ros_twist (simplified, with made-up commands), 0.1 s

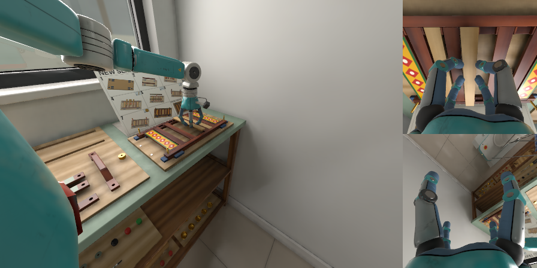R 445 -61 394, 0 0 -100, 0 100 0, 126, tips 0 -73 123, 72 0 123, 0 72 123, -72 0 123. L 516 456 50, -1 0 -100, -70 -71 1, 32, tips 0 22 122, 23 0 123, 0 -23 123, -22 0 123. Base. Head 42 32. Camera 143 60 331, 63 57 -53, 67 -74 0

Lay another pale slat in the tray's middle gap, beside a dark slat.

right_twist: {linear: {x: 0.000, y: 0.000, z: 0.000}, angular: {x: 0.00, y: 0.00, z: 0.00}}
right_gripper: {position: 0.126}
right_thumb: {thumb_x: 0.000, thumb_y: 0.000, thumb_z: 0.000}
right_index: {index_x: 0.000, index_y: 0.000, index_z: 0.000}
right_middle: {middle_x: 0.000, middle_y: 0.000, middle_z: 0.000}
right_ring: {ring_x: 0.000, ring_y: 0.000, ring_z: 0.000}
left_twist: {linear: {x: -0.004, y: 0.004, z: -0.024}, angular: {x: 0.00, y: 0.00, z: 0.00}}
left_gripper: {position: 0.017}
left_thumb: {thumb_x: 0.000, thumb_y: 0.000, thumb_z: 0.000}
left_index: {index_x: 0.000, index_y: 0.000, index_z: 0.000}
left_middle: {middle_x: 0.000, middle_y: 0.000, middle_z: 0.000}
left_ring: {ring_x: 0.000, ring_y: 0.000, ring_z: 0.000}
cmd_vel: {linear: {x: 0.000, y: 0.000}, angular: {z: 0.00}}
head: {pan: 0.00, tilt: 0.00}
